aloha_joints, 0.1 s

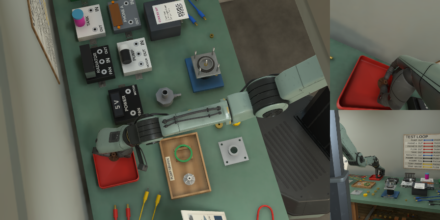R joints 21 39 46 -14 -50 24, 763 -289 10, 0 0 -100, 77 -64 0, 11, tips 22 34 129, 24 74 132, 8 54 77, -13 51 69. Torso joints 689. Base. Camera 881 160 1591, -20 -29 -94, -83 56 1
[0.373, 0.674, 0.801, -0.251, -0.873, 0.424, 0.10, 0.022, 0.034, 0.129, 0.024, 0.074, 0.132, 0.008, 0.054, 0.077, -0.013, 0.051, 0.069, 0.689, 0.000, 0.000, 0.000]

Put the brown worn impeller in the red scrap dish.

[0.373, 0.675, 0.800, -0.251, -0.873, 0.424, 0.19, 0.022, 0.026, 0.129, 0.022, 0.084, 0.131, 0.008, 0.054, 0.084, -0.013, 0.050, 0.075, 0.689, 0.000, 0.000, 0.000]
